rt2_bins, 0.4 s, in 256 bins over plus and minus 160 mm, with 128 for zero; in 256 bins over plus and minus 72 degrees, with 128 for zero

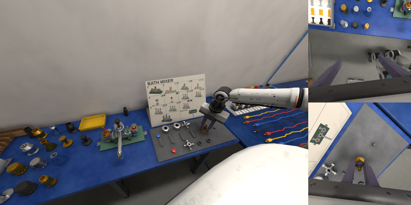R 319 -504 37, 0 0 -100, -96 -26 0, 26. L 320 360 311, 0 0 -100, 0 -100 0, 128. Base. Head -30 40. Camera 144 -42 569, 66 -38 -64, -50 -87 0

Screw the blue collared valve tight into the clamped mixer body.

0 129 129 145 128 128 128 214 128 128 128 128 128 128 0 128 128 128 128 128
